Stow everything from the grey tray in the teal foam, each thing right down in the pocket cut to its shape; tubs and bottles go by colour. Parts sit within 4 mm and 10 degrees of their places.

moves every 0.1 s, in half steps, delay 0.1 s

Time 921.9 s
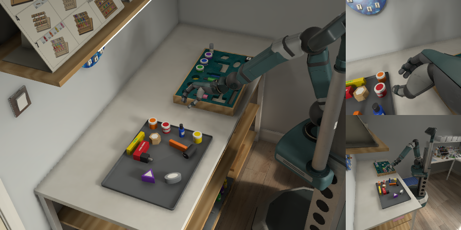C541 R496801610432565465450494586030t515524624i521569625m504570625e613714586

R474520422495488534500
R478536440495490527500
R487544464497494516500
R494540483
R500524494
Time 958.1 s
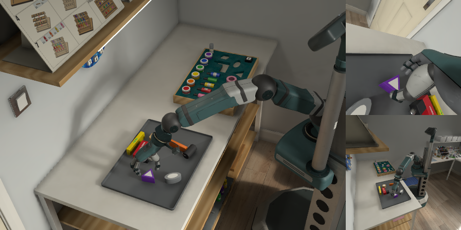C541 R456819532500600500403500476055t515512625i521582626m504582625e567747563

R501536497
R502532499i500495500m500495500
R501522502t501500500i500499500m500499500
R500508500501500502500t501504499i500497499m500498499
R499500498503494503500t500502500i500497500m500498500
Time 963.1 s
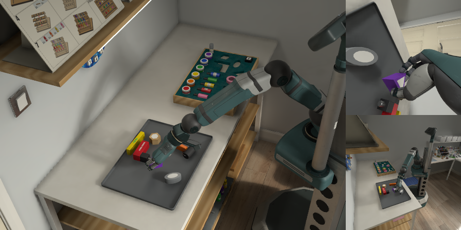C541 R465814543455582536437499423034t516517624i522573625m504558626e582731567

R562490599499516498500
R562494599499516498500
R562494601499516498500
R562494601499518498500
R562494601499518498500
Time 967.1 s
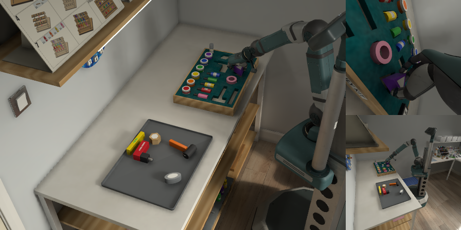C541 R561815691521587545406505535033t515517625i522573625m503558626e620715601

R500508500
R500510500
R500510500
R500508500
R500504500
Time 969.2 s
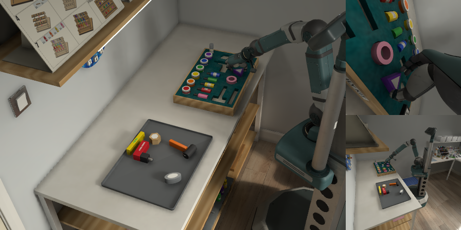C541 R561813690521587545406505534051t515513624i521580625m504580625e621715599

R470458434504484499500t500488500i500512500m500512500
R457474411504478501500
R450490399504474501500
R448498393504472501500
R448504393502470499500i500501500
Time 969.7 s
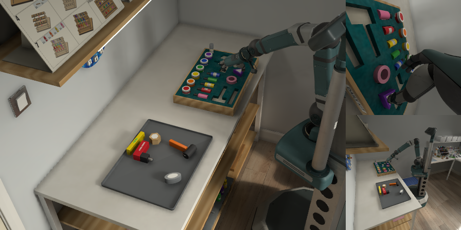C541 R552806671512585551402504517074t515502625i521591625m504591625e627712587

R448506391503470501500
R448504391503470501500
R447504389503468501500
R447504389503468503500
R447504389503468503500
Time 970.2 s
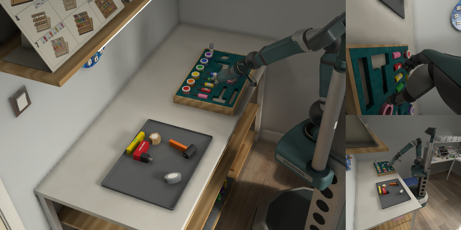C541 R539806645498583556401504491075t515501624i521592625m504592625e631711582

R447504389503468503500
R447504389503468503500
R447504389503468503500
R447504389503468503500
R447504389503468503500
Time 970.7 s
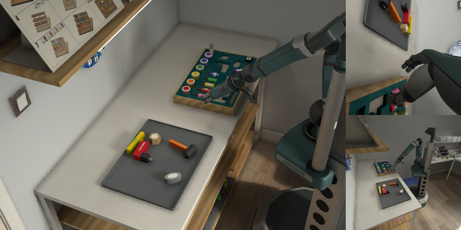C541 R527807621482581556406502466075t515501624i521592625m504592625e631711581

R449504389503468503500
R449504389501470504500
R449504389501472504500
R449504389501472504500
R449504389501472504500
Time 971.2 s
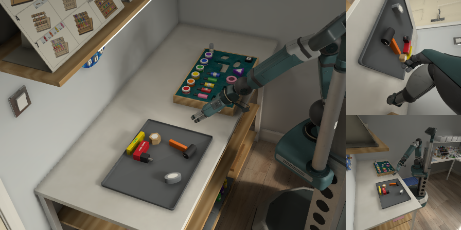C541 R512808592464578551420502441075t515501624i521592625m504592625e623712580

R449502389501472504500
R449504389501474504500
R449504389502476506500
R450504391502476506500
R450504391502476506500
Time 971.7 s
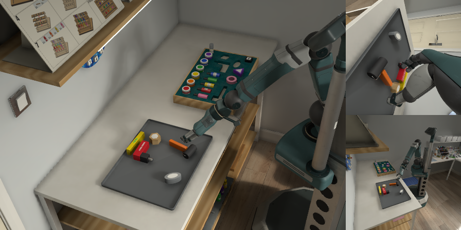C541 R499808565451576543435501424075t515501624i521592625m504592625e611715576

R450504391501478504500
R450508391501480504500
R453512394499482504500
R459526406500484506500
R467540422501486504500
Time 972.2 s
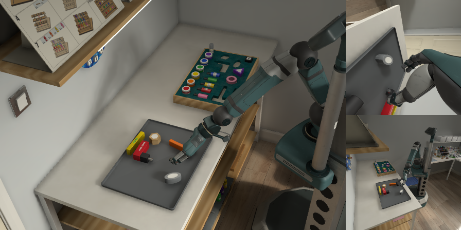C541 R486810539442573535449500414075t515501624i521592625m504592625e597721568

R480546450
R491542476499496503500
R499528492
hold
R502502499500500500500
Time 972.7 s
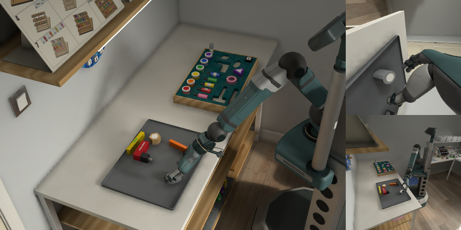C541 R482819530438572532454500411075t515501624i521592625m504592625e591725564

hold
R500500500
R498506501
R500516500
R500528500
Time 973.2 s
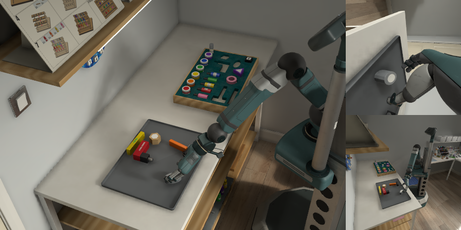C541 R482820530438572532454500411075t515501624i521592625m504592625e590726564

R499536498t500503500i500496500m500496500
R500532500t500512500i500487500m500488500
R500524500m500488500
R500514500t500511500i500488500m500488500
R500506500499500498500t500510500i500490500m500489500
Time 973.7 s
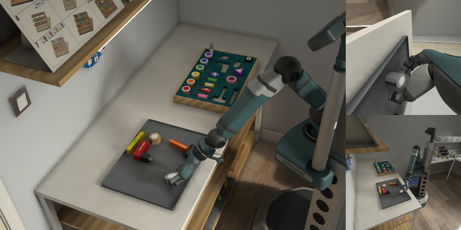C541 R482828530439572532454500411054t515511625i521580625m504581625e586728562

R500500500498504494500t500510500i500495500m500495500
R500496500494508489500t500504500i500495500m500495500
R496494499489514481500t500503500m500499500
R494492500484522474500t500501500i500499500
R494492500478528470500t500505499i500498499m500499499
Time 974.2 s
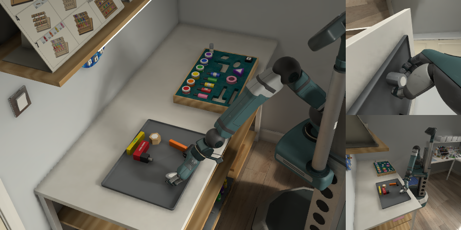C541 R481827530449580532447500415037t515520625i521571625m504573625e586729563

R494492500475534467500t500511498i500494499m500495499
R494494502475536471500i500493499
R494494502477534477500
R496496501483526483500i500494499m500496499
R497498503488518490500
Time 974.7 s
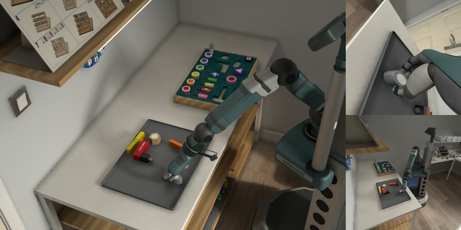C541 R481826530479595524425500434031t515523624i521569625m504571625e583731563

R499500503494510494500t501509498
Rt501510498m500496499
Ri499494498
hold
hold
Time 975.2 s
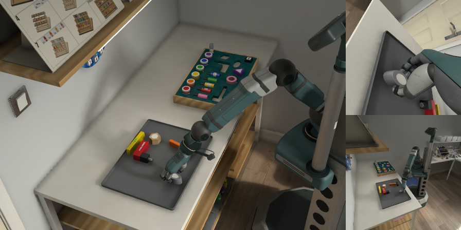C541 R481826530484596521421500439031t516524624i521568625m504571625e583731563

R500482500
R501464502
R508446516498504501500
R517440536498506501500
R530448566500510500500
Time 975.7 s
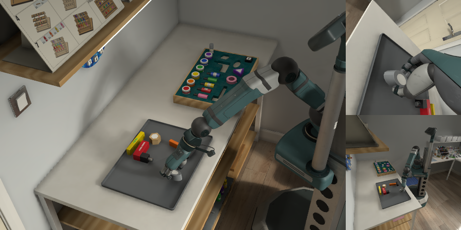C541 R482819532484596521420500440031t516524624i521568625m503570625e588727565

R540464587500514500500
R545480601500516500500
R545490605500518500500
R546494609500518500500
R546494609500520500500t499509498i500494499
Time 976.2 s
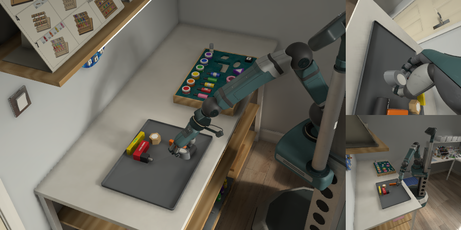C541 R493812555486596523413499451031t516524624i521568625m503570625e601718574

R546494609500520500500
R546496609502520499500
R546496609502522499500
R547494611501524502500
R547494611501524502500
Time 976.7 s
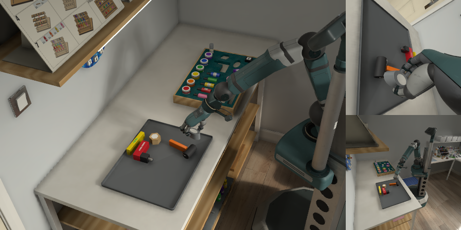C541 R505811581490596525405498468031t515523624i521568625m503570625e613714580

R547494611502524499500
R547494611502524499500
R547494613502526499500
R547494613500528500500
R546494613500528500500
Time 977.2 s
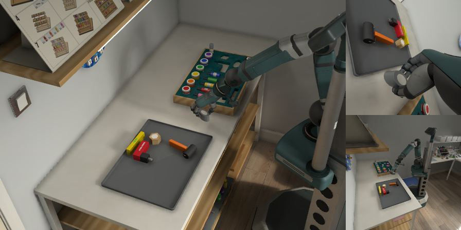C541 R517809608495596527401498490031t515523624i521568625m503570625e622712583

R547494613503528501500
R547494613503526501500
R547494613502528499500
R547496613502528499500
R549496612502528499500
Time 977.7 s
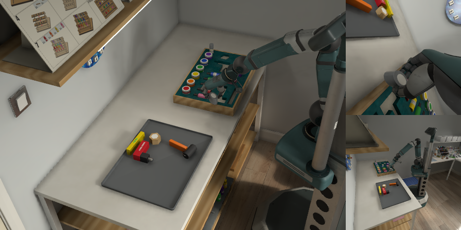C541 R529808635501596527401497514031t515523624i521568625m503570625e625712585

R549494612503528501500
R550492614503526501500
R550494614502526499500
R549494612502526499500
R549496612502524499500
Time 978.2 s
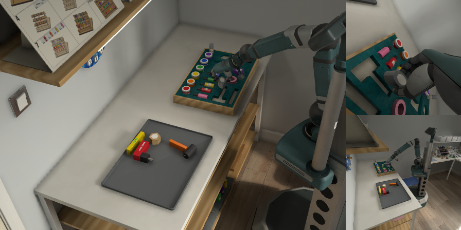C541 R541807662507596527407497537031t515523624i521568625m503570625e623713591

R549494612502524499500
R552494613503524501500
R552494613503522501500
R551496611502520499500
R549500610502520499500
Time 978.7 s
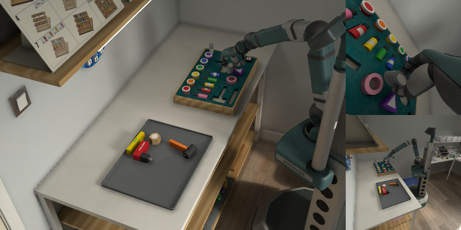C541 R553805689512596526417496555031t515524624i521568625m503570625e619715601

R548506604503518501500
R543520589503516501500
R535534572502512499500
R521542546502506499500
R509538520
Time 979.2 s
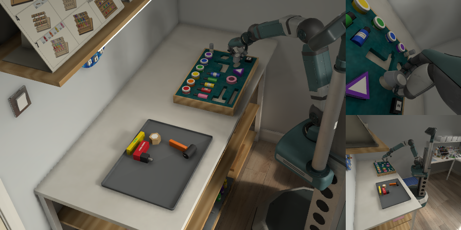C541 R563810711516596524425496566031t515524624i521568625m503570625e616720614

R503522503
hold
hold
R500500500
hold
R497502503
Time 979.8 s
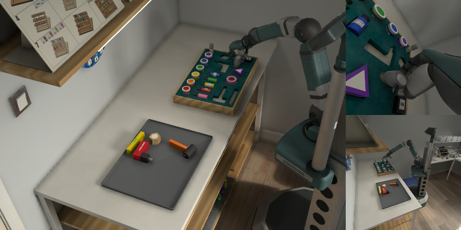C541 R564814712516596525425495566031t515524624i521568625m503570625e616721615

R496502506
R495506504
R498510501
R500512500
R500512500
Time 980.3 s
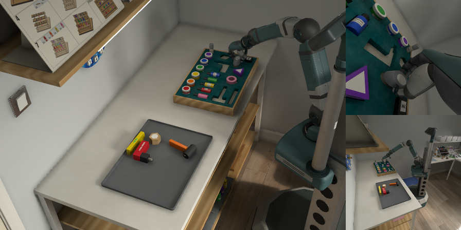C541 R563816713516596525425495566031t515524624i521568625m503570625e615722616

R500512500
R500512500
R500508500
hold
hold
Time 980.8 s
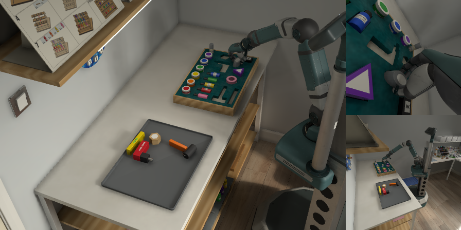C541 R563819713516596525425495566031t515524624i521568625m503570625e615722617

R500498500t500506499i500496499m501497499
R500496500t500501500i500499500m500499500
Rt500498500i500502500m500502500
Rt500497500i500504500m500504500
Rt500496500i500505500m500505500
Ri500505500m500503500
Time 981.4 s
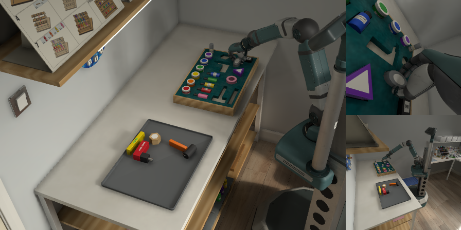C541 R563818713516596525425495566038t515520624i521572625m504574625e615722617

Rm500502500
R500496500i500502500
R500482500t500499500
R499466496t500504500i500496500m500496500
R489454476499494498500t500505500i500498500m500499500
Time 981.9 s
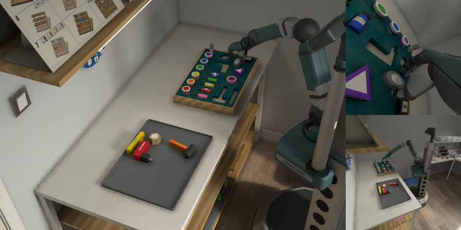C541 R563815713516596525425495566041t515519624i521575625m504575625e615721615

R477450453501488497500t500503500i500497500m500496500
R462462425505480496500t500503500m500499500
R452478405506476498500t500500501m500498500
R447492396505472496500t500503500i500499500
R446500394505472496500t500499500
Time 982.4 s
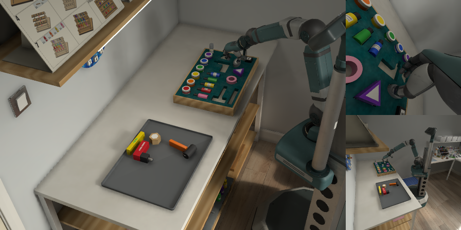C541 R554807694514594531415495552034t515523625i521572625m504572625e619716602

R444502393505470496500
R443502389506470498500
R443502389506468498500
R444504388506468498500
R443502391506468498500
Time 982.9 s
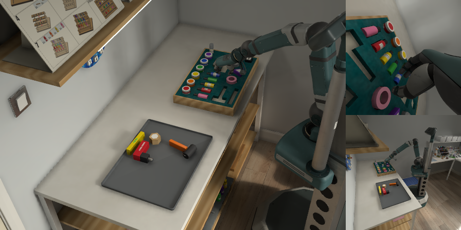C541 R541807670507592539405495529035t515522625i521571625m504572625e621713593

R443502391506466498500
R443502389506466498500
R444502388506466498500
R444502388506466500500
R444504386506466500500
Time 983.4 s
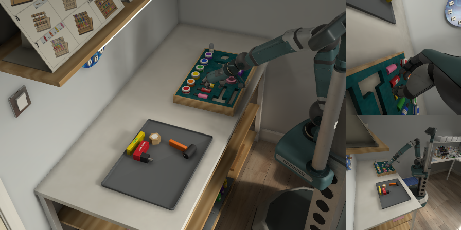C541 R526807640495589545400496497035t515522625i521571625m504572625e623712586

R444504386506466500500
R444502386506466500500
R444502388507466502500
R446504388507466502500
R446504388507466502500
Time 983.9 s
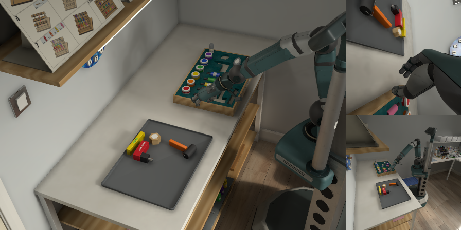C541 R514807616482586548405497470035t515522625i521571625m504572625e621712584

R446502386505468502500
R444502388505468502500
R446502388505468502500
R447506389505470502500
R448512393505472502500
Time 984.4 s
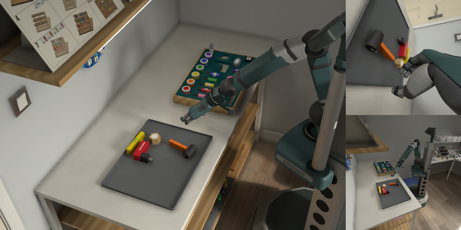C541 R499808586467583545418499442035t515522625i521571625m504572625e612714580

R455526406505476502500
R466540423503482503500
R478546453501488504500
R490542478501494502500
R499524492
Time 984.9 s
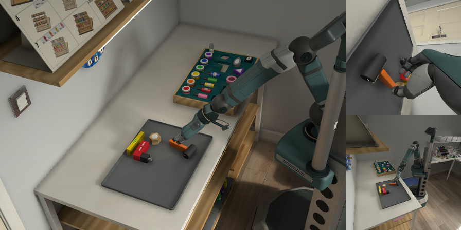C541 R491817571459580543427500432035t515522625i521571625m504572625e600718577

hold
hold
R500500500
R500502500
R500510500
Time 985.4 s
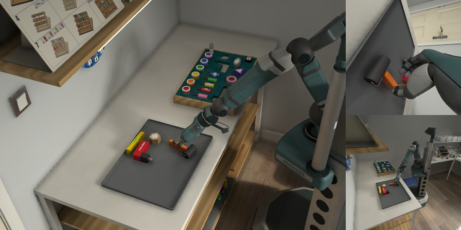C541 R491818571459581543427500431035t515522625i521571625m504572625e600719577

R500518500
R498530501499500498500
R500536500t500506500i500495500m500495500
R500534500i500490500m500490500
R500524500i500496500m500496500
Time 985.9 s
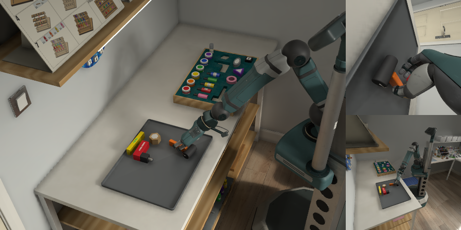C541 R491825571460581543427500432026t515526625i521567625m504567625e595721576

R500512500t500505500i500496500m500495500
Rt500505500i500498500
R501500502495504498500t500501499i500499500m500499500
R499498503491510493500t500505498i500496499m500498499
R496496501484518487500t500502500i500499500m500499500
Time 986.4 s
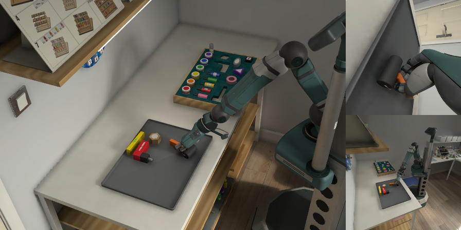C541 R491827571463583542425499434017t515531624i521562625m504563625e594721576

R496494501479524482500t500506499i500497499m500498499
R494494502472532481500t501509498i500496499m501497499
R493494505470538481500
R493494505468540482500i500495499m500496499
R495494504469542486500t500507498
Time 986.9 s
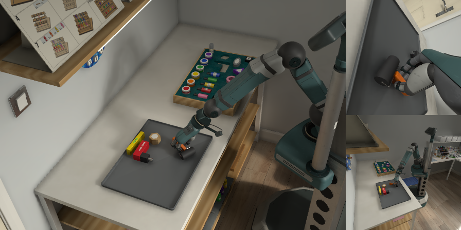C541 R490826571488596526409500458013t516534624i521561625m504562625e592723577

R495496504471538489500
R498498505476534494500t500508498
R499498504483524495500t500507498
R501500502489516498500t500508498
R500500500493510498500
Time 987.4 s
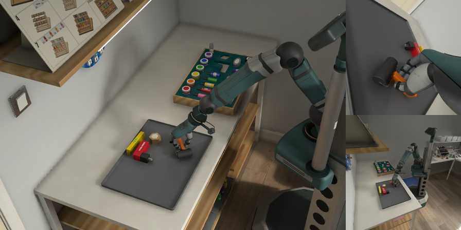C541 R490826571498600510401500483012t516534624i521560625m504561624e591723578

Ri499495498
R500500500500500500500t500509497
hold
hold
R500482500t500513496i500491497m501495499
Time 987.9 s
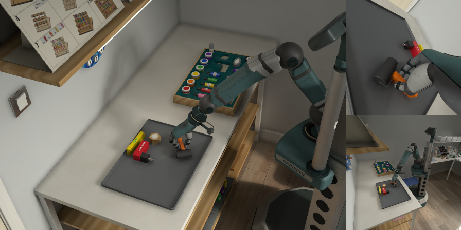C541 R490826571499600508401500485012t516534624i521560625m504561624e591723578

R503464503t501515496i500490497
R510446516500502500500t501515495
R521438533500506500500
R536446557500510500500m500494498
R548460580502514499500
